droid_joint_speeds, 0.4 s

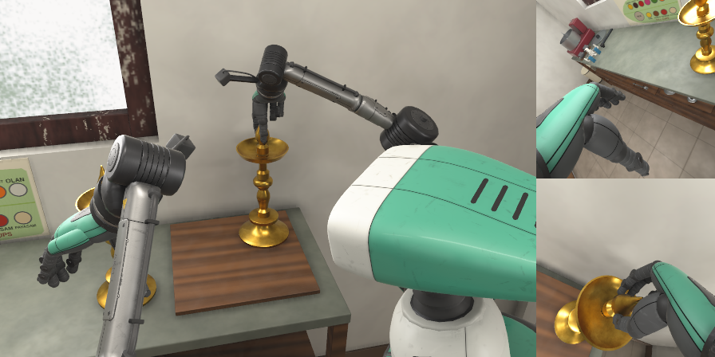R joints 148 67 -103 90 68 -110 73, 528 -466 1088, -1 1 -100, 45 -90 -1, 28, tips 14 24 124, 24 67 125, 6 68 125, -10 40 61, -21 40 55. L joints 117 36 -52 100 72 -114 53, 520 133 1137, 0 0 -100, -100 0 0, 96, tips 15 12 123, 21 -106 124, 4 -106 125, -13 -107 122, -28 -104 102. Torso joints 137. Base. Camera 143 514 1568, 31 -81 -50, -94 -35 -1

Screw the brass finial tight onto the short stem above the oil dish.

[0.44, 0.00, -0.56, 0.05, 0.22, 0.24, -0.07, 0.64, -0.003, -0.020, 0.002, 0.003, 0.014, 0.002, 0.000, 0.016, 0.003, 0.000, 0.000, 0.000, -0.003, -0.001, 0.001, -0.01, 0.00, 0.00, 0.01, 0.00, 0.00, 0.01, 0.00, 0.000, 0.000, 0.000, 0.000, 0.000, 0.000, 0.000, 0.000, 0.000, 0.000, 0.000, 0.000, 0.000, 0.000, 0.000, 0.003, 0.000, 0.000, 0.000]
